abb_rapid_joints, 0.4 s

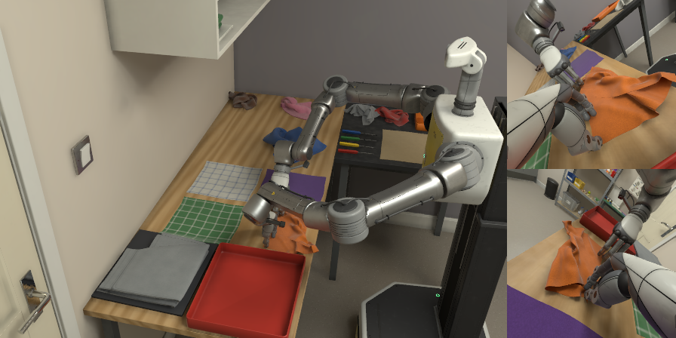R joints 79 39 -95 96 94 -29 -16, 631 -1 16, 0 0 -100, 14 99 0, 0, tips 19 50 133, 25 63 135, 6 59 135, -11 56 131. L joints 67 50 -75 83 118 -57 -66, 654 175 16, 0 -1 -100, 14 99 -1, 39, tips 14 -23 134, 25 -79 135, 6 -78 135, -11 -78 131. Torso joints 678. Base. Camera 494 1594 1195, 13 -84 -53, -99 -15 0
T_ROB_R: MoveAbsJ [79.2,39.5,-94.6,95.6,94.4,-29.3,-16.2], vmax, fine, tool0;
T_ROB_R: g_MoveTo 0.0;
T_ROB_R: Set_thumb [18.6,50.4,133.1];
T_ROB_R: Set_index [25.4,63.0,134.6];
T_ROB_R: Set_middle [6.0,58.5,134.9];
T_ROB_R: Set_ring [-11.4,56.3,131.1];
T_ROB_L: MoveAbsJ [67.3,50.4,-75.4,83.1,117.8,-56.7,-66.2], vmax, fine, tool0;
T_ROB_L: g_MoveTo 39.1;
T_ROB_L: Set_thumb [14.1,-23.2,134.1];
T_ROB_L: Set_index [24.7,-78.6,135.3];
T_ROB_L: Set_middle [6.2,-78.5,135.1];
T_ROB_L: Set_ring [-11.4,-78.3,131.5];
Set_torso [678.1];
Set_base [0.0,0.0,0.0];

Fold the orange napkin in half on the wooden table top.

T_ROB_R: MoveAbsJ [79.1,39.2,-94.7,95.3,94.6,-29.4,-16.5], vmax, fine, tool0;
T_ROB_R: g_MoveTo 0.1;
T_ROB_R: Set_thumb [19.5,63.8,127.5];
T_ROB_R: Set_index [24.0,55.4,132.1];
T_ROB_R: Set_middle [5.8,54.0,132.9];
T_ROB_R: Set_ring [-11.4,56.4,131.0];
T_ROB_L: MoveAbsJ [66.8,50.0,-75.1,82.4,118.2,-56.8,-67.2], vmax, fine, tool0;
T_ROB_L: g_MoveTo 17.3;
T_ROB_L: Set_thumb [15.1,-28.3,134.0];
T_ROB_L: Set_index [24.7,-70.6,135.3];
T_ROB_L: Set_middle [6.2,-70.4,135.1];
T_ROB_L: Set_ring [-11.3,-70.0,131.5];
